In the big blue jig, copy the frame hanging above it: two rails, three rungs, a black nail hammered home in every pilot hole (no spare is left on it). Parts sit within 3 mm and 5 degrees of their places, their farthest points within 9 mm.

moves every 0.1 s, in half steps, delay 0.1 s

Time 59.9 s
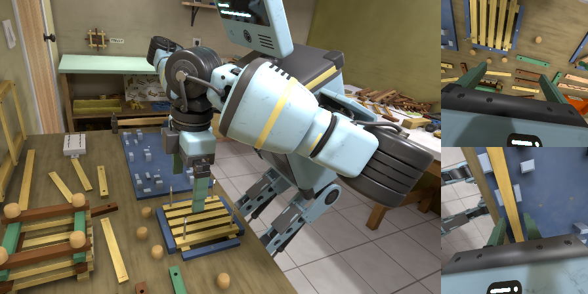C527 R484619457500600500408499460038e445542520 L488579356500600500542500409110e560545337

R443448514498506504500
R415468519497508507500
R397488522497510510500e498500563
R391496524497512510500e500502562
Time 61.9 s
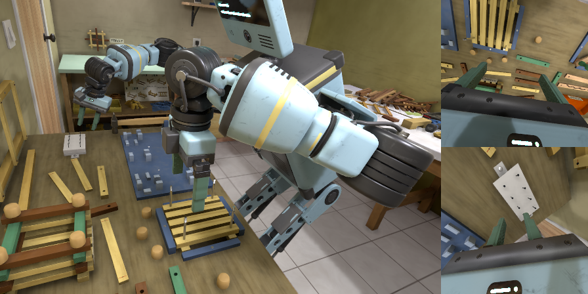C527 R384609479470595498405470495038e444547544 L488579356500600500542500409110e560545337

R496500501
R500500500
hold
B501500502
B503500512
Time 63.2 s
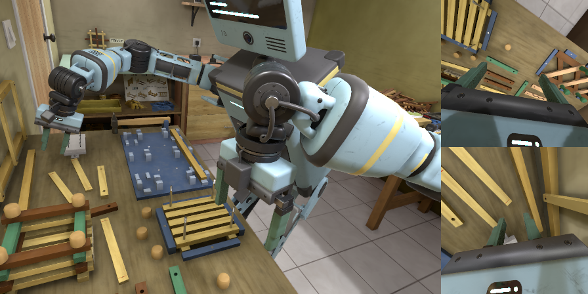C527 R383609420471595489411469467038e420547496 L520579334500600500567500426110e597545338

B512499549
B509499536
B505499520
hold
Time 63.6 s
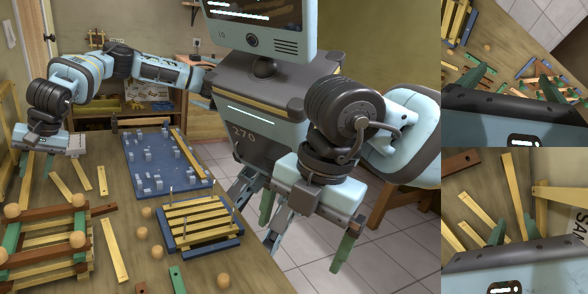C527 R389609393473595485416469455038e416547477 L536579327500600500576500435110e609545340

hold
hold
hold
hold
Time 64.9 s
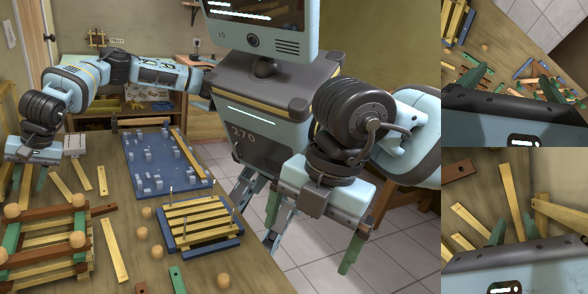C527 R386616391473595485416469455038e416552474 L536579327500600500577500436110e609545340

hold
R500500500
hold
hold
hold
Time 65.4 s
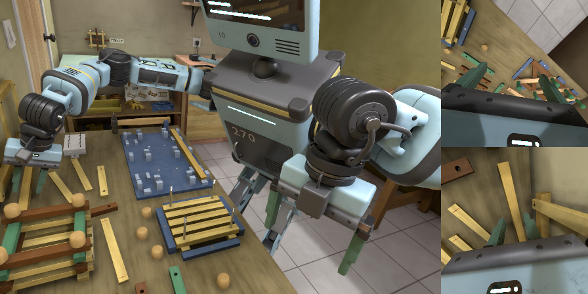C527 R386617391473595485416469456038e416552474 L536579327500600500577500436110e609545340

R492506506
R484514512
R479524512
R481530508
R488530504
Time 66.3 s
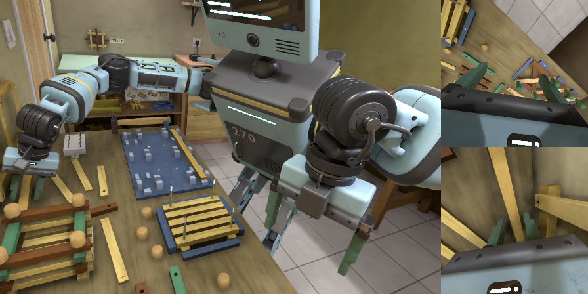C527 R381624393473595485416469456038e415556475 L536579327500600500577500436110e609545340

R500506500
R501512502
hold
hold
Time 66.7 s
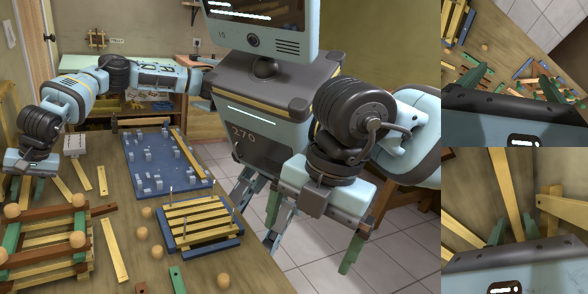C527 R381625393472595485416469456038e415556475 L536579327500600500577500436110e609545340

R500508500500500500462
hold
hold
hold
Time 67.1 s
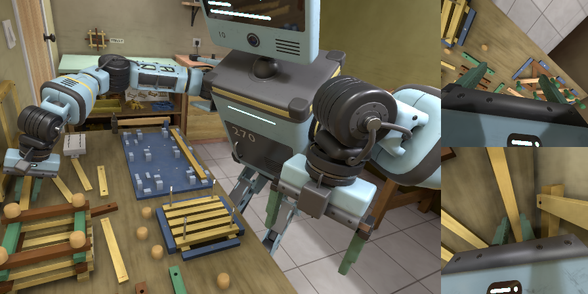C527 R382625393472595485416468456022e415556475 L536579327500600500577500436110e609545340

R498506501
R500494500
R500476500
R500444500
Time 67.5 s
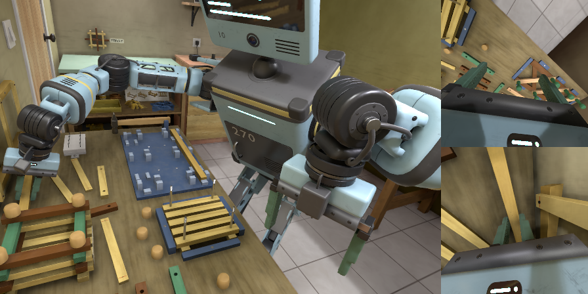C527 R381623393473595485416469456021e415556475 L536579327500600500577500436110e609545340

R500420500
R502404499e507452503
R508402504502500499500
R530426521504500495500
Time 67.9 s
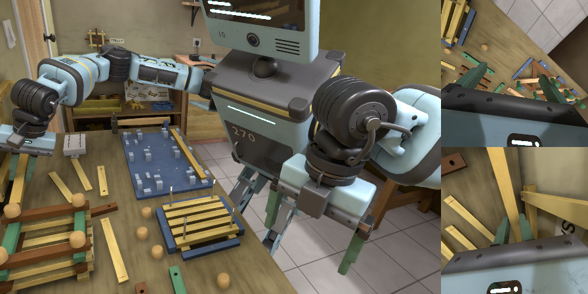C527 R382604394473595485416469456021e416546477 L536579327500600500577500436110e609545341

R555458539505502494500
R574486555506502491500
R583506561506502488500
R587518563506502488500e492496557
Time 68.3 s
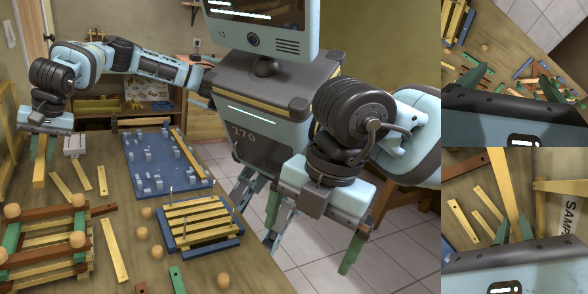C527 R397600404478597489413476456021e414543488 L536579327500600500577500436110e609545340

R589518562506502488500e494496551
R590518564508504487500e495500548
R590516564506504488500e497500544
R590518564506502488500
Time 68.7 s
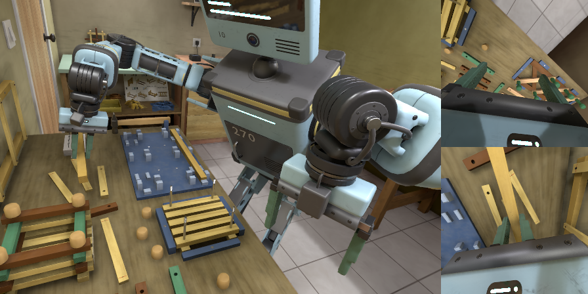C527 R416603418486599493411484457021e413542498 L536579327500600500577500436110e609545340

R590518564508502487500
R590520564508504487500
R586524561505504487500e499508533
R576530554505502489500e499508526
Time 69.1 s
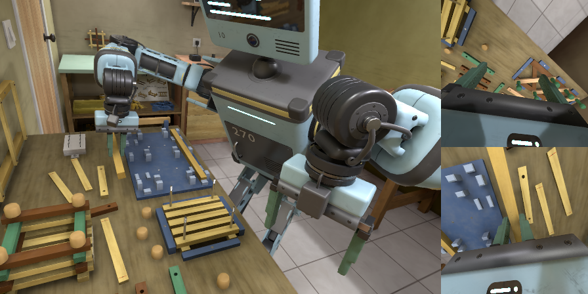C527 R434607431495600497409494459021e413544506 L536579327500600500577500436110e609545340

R564532545504502492500e497512517
R544532530504502492500e497514507
R523526515e498510501
R510516507
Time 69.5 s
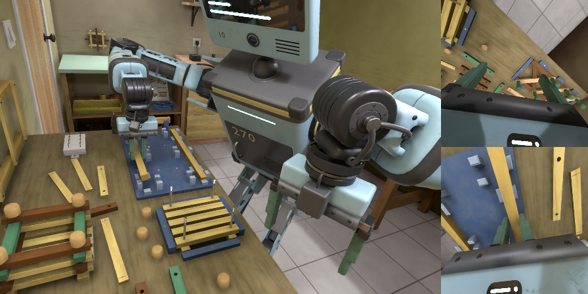C527 R444614438500600500408500460021e412547508 L536579327500600500577500436110e609545340

hold
hold
hold
hold
R500500500497500510500
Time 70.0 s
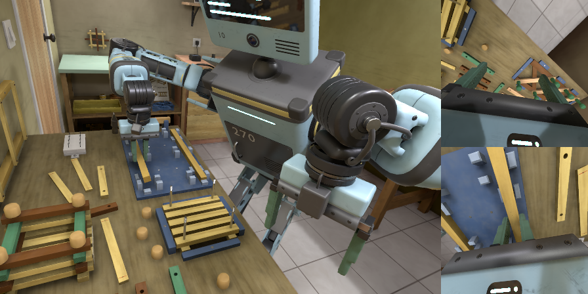C527 R445614438500600500409500460021e412547508 L536579327500600500577500436110e609545340

R500500500492500520500
R501500502490500524500
R500500503489500523500
R500500503489500523500
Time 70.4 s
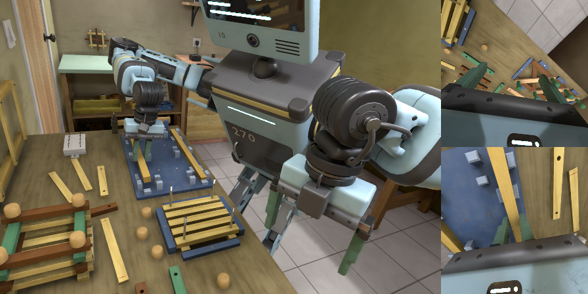C527 R445615439485599493410483460021e413546507 L536579327500600500577500436110e609545340

R500498503491500521500
R500502500495500513500
R500506500499500506500
R500512500
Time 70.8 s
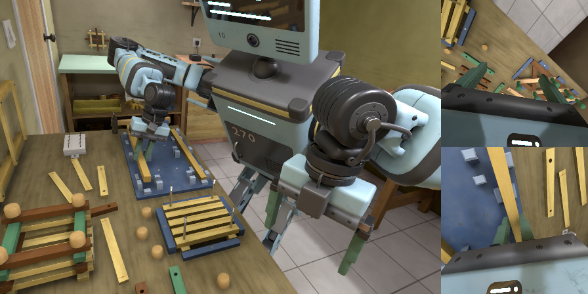C527 R445615439474596488412472461021e412546505 L536579327500600500577500436110e609545340

R500516500
R496516498503500500500e499502491
R493514497504500502500e499500488
R494514499507500503500e500498483
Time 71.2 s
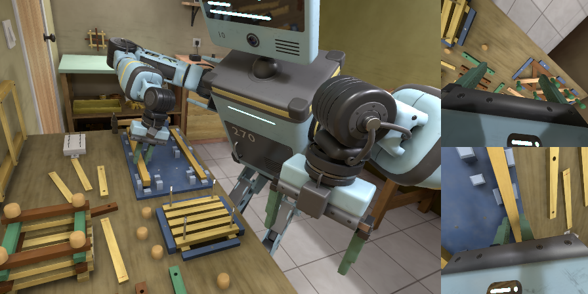C527 R444618439474596490412472461021e412546503 L536579327500600500577500436110e609545340

R496516498e502500482
R498512494504500502500
R500508490
R500508490498500501500
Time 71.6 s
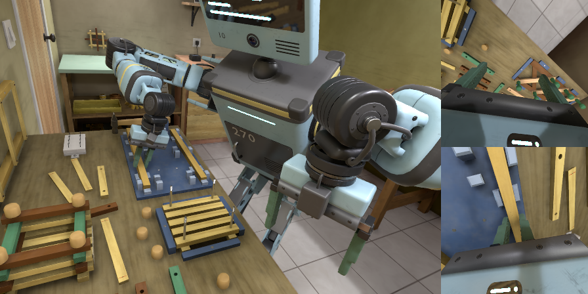C527 R444621438474596493412473460021e412546500 L536579327500600500577500436110e609545340

R499508496494500499500
R498510497494500499500
R497508500496500501500
hold
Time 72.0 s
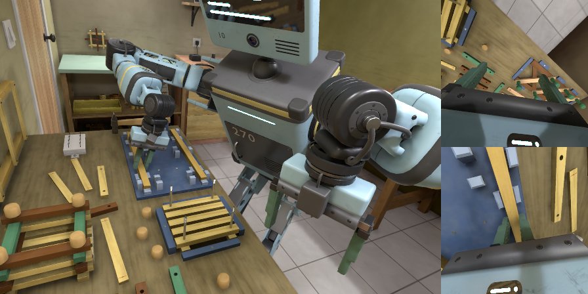C527 R445622438474596490412472461021e412548501 L536579327500600500577500436110e609545340

R497506500497500500500
hold
hold
R500500500500500500500
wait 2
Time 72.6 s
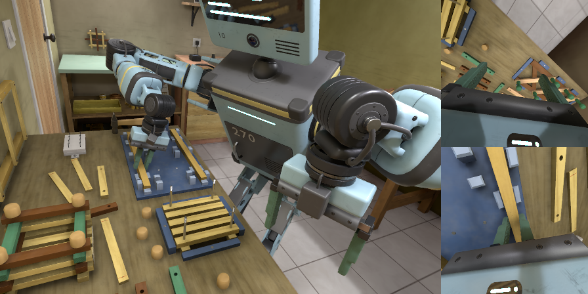C527 R445622438474596489412472461021e412548501 L536579327500600500577500436110e609545340

hold
R498500501500500500515
hold
hold
hold
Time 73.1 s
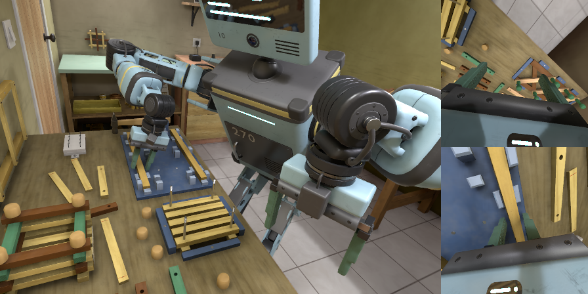C527 R444622438474596489412472461036e412548502 L536579327500600500577500436110e609545340

hold
R500490497
R500474497497500500500
R500452490499500498500
R501436474500498497500
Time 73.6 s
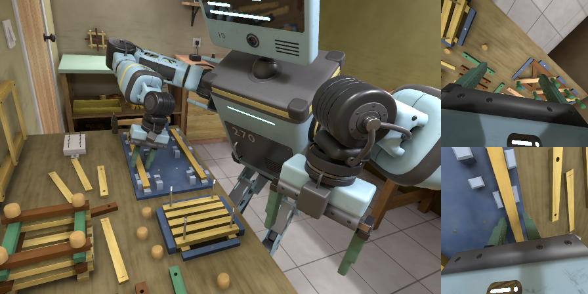C527 R444618438474596489412472462036e412546503 L536579327500600500577500436110e609545340

R504444443502496496500e511462457
R504462413503496493500e513466429
R506476395504496492500
R505482390504494492500
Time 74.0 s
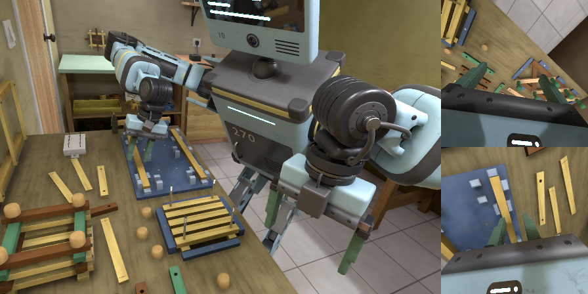C527 R445608424478597490412476459036e415539490 L536579327500600500577500436110e609546340

R505486393503494490500
R505486393503494490500
R505486393504494492500
R506486392503494493500e537500414
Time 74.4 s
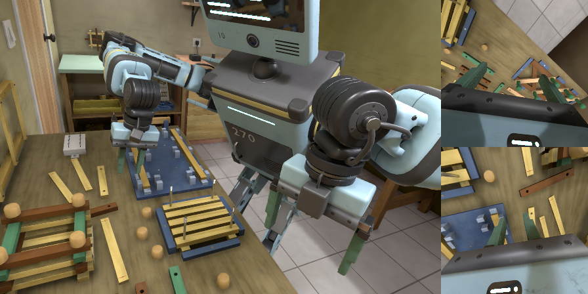C527 R446604400485599493413483454036e420539470 L536579327500600500577500436110e609545340

R505486393503494493500
R505486393503494493500
R504502399504496492500
R504522409503496493500
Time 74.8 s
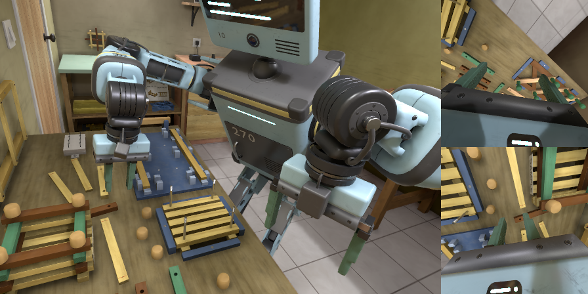C527 R448601377491599495414490450036e431542451 L536579327500600500577500436110e609545340

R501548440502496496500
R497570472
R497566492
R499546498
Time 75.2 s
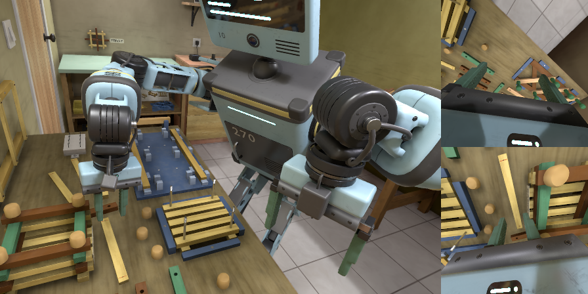C527 R448613366494600497415494448036e435551443 L536579327500600500577500436110e609545340

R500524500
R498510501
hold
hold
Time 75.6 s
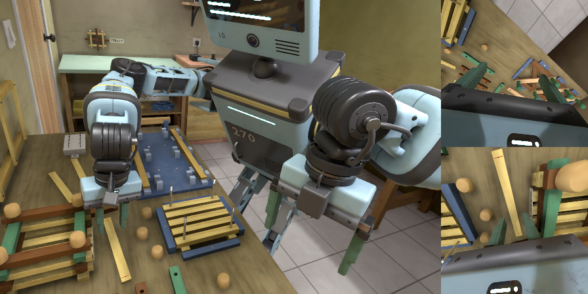C527 R448617366494600497415493448036e435552443 L536579327500600500577500436110e609545340

R500500500
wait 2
R500488500
R500474500
R500454500
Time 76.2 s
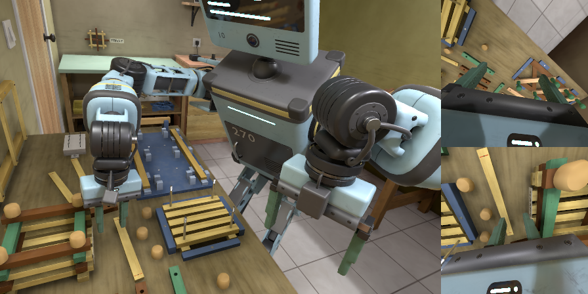C527 R448614366494600496415493448036e435551443 L536579327500600500577500436110e609545340

R504448502
R518470504
R529504506e503492500
R529532506e502506496
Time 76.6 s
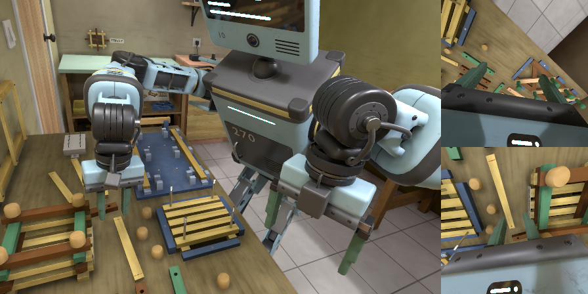C527 R451609367494600496415493448036e436547444 L536579327500600500577500436110e609545340

R523546505e500512497
R516544506e499516496
R510528503
R506514501
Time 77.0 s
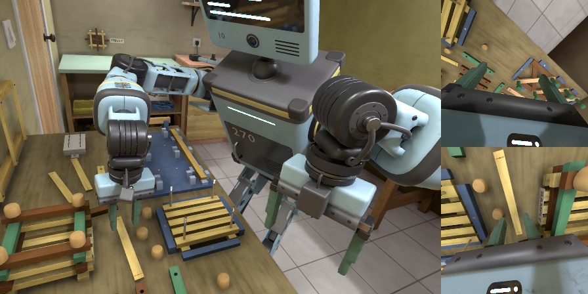C527 R455617368494600496415493448036e436550443 L536579327500600500577500436110e609545340

hold
hold
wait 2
R503504490500500497500
R509512481502500496500
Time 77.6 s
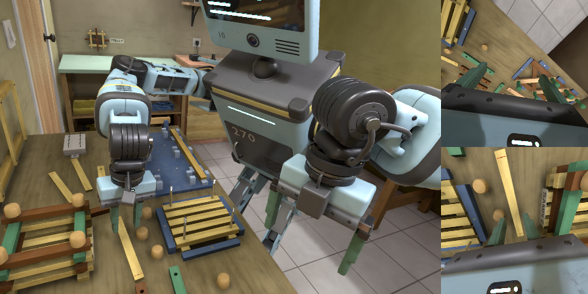C527 R455617368494600496415493448036e436551442 L536579327500600500577500436110e609545340

R516520471504500492500
R518522467504500492500
R515528472504500495500
R508532484
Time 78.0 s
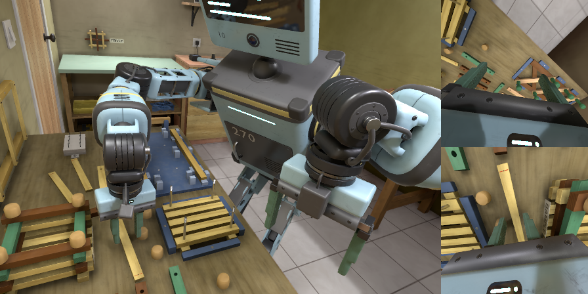C527 R458622362499600499414499448036e442556436 L536579327500600500577500436110e609545340

R504528495
R500522500499500498500
R500514500
hold
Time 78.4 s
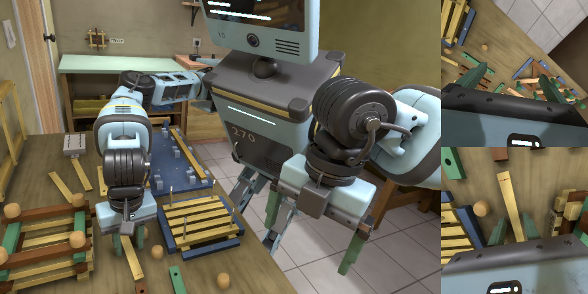C527 R459627361500600500414500448036e443559435 L536579327500600500577500436110e609545340

hold
R500500500500500500464
hold
hold
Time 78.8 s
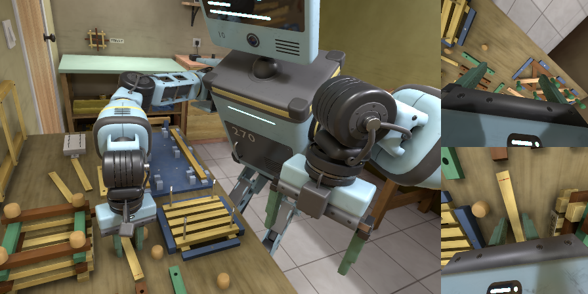C527 R459627361500600500414500448019e443559435 L536579327500600500577500436110e609545340

hold
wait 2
R500492500
R500476500
R501454504500498500500
